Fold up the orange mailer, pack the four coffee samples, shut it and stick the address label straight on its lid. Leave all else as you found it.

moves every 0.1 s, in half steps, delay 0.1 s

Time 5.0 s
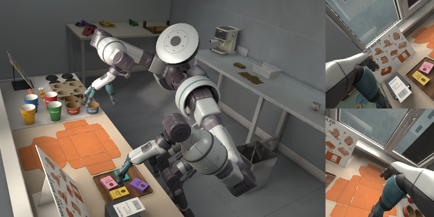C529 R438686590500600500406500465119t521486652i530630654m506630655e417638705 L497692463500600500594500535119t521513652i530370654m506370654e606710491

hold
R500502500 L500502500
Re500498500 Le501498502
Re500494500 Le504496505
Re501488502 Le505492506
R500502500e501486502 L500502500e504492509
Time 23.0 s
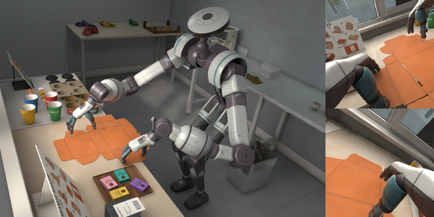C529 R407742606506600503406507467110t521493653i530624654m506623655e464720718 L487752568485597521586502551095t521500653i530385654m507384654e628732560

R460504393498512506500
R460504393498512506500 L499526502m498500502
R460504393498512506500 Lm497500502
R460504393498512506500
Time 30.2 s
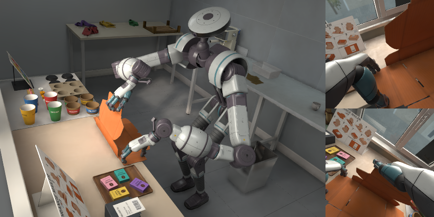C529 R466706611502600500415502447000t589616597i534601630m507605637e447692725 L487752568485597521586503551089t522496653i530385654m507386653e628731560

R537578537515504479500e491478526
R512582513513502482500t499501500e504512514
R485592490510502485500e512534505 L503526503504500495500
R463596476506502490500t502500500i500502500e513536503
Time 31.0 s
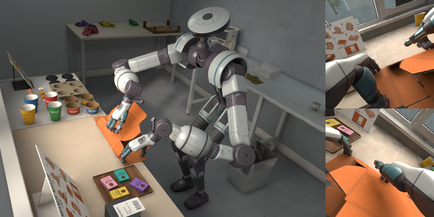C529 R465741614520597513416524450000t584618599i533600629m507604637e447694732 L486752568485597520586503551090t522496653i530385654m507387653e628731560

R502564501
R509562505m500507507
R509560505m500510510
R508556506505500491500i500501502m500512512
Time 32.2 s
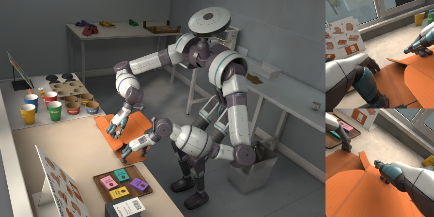C529 R465749614516598510415519450000t584618599i533601631m507596631e450699734 L487752568485597520586503551090t522496654i530385654m507385653e628731560

R500550500m500525511
R500552500i500501500m500526511
R500552503
R502550504
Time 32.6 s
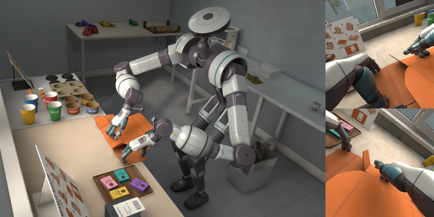C529 R465750613516598510415519450000t584618599i533601631m507604633e450700733 L487752568485597520586503551090t522496653i530385654m507385653e628731560

hold
Ri500499499m499519510
Rm499518510
R499540502
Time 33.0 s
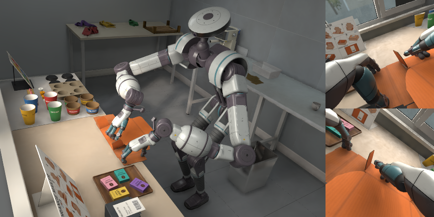C529 R465752614516598510415519450000t584618599i533602630m507604633e450700734 L487752568485597520586503551090t522496654i530385654m507385653e628731560

Ri500499500
Rm499517510
hold
hold
R502524504m499517510
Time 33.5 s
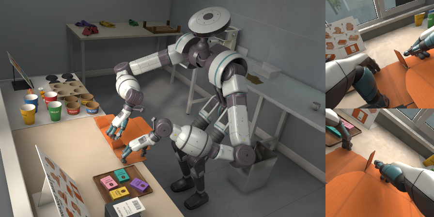C529 R465752614516598510416519450000t584618599i533600630m507603633e450701734 L487752568485597520586503551090t522496654i530385654m507385653e628731560

R508506506506502487500
R520478514m499515509e494488500
R533452520505502491500e490478502
R534426521503502497500m500504503e487472500
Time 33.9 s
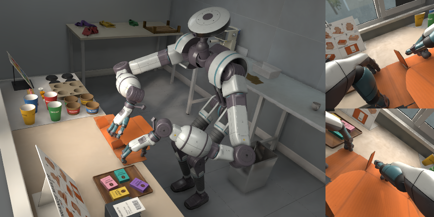C529 R468748615518598511416521451000t584618599i533600630m507614640e449699734 L487752568485597520586503551091t522497653i530385654m507386653e628731560

R531406516499502502500m500496500e485468495
R516398509496500505500m501491498e483458489
R500394497496500507500m500490497e481450482
R476398485497500510500m500491496e481448479
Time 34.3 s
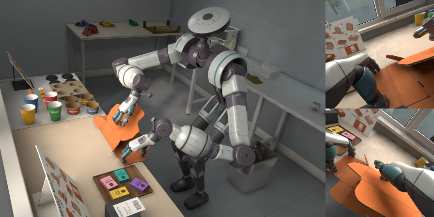C529 R474727619516598509415518451000t584618599i533600630m507614642e447693733 L486752568485597520586503551091t522498653i530385654m507387653e628731560

R461406475495500512500m500494497e484448479
R443420465492500512500m500496498e487452481
R431428457492500512500m500498499e488454480
R423440455495500509500e490460481
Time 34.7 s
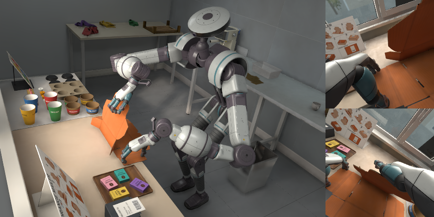C529 R465708613507600504414508450000t584618599i533600630m507606638e443682729 L486752568485597520586503551091t522498653i530385654m507387653e628731560

R423444455496500507500e493462478
R437442462498500506500e493464481
R461438478496500505500e495464485
R506448502e495474496
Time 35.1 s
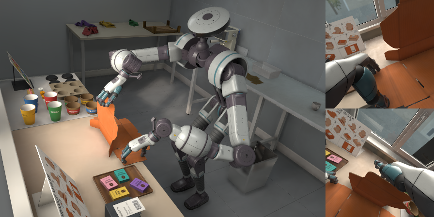C529 R451695605503600502413503450000t584618599i533600630m507605638e441673725 L486752568485597520586503551091t522498653i530385654m507387653e628731560

R545464525497500503500e496486507
R574482542499500504500e494476516
R585496548499500504500e489444525 L502524501
R582520549499500504500e491446526 L502520501
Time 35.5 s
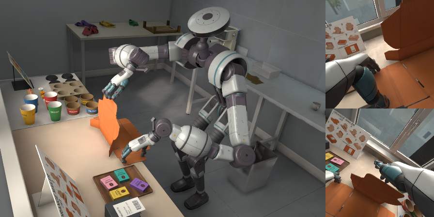C529 R461688612500600500413499450000t584618599i533600630m507605638e440668726 L486752568485597520586503551091t522498653i530385654m507387653e628731560

R569542546498500506500e497484521 L502514501
R553572537496500507500e502528523 L502498504504502495500
R538594532496500507500e506552524 L503484505501506496500t500501500m499498501
R531606529495500509500e509558523 L506474508496516499500t500502500i500499500
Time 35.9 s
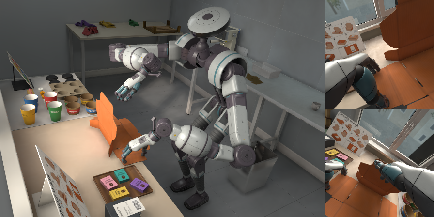C529 R474698620494600497413493450000t584618599i533600630m507605638e439664731 L487751568486597521587502550093t521498653i530385654m506385654e629731559

R529608530494500510500e512560523 L511474512489524501500
R532608530494500510500e513562524 L514480517485530503500t500501500
R531608532494500510500e517564523 L517488520485532503500
R528608529494500510500e519564521 L517492520486534504500
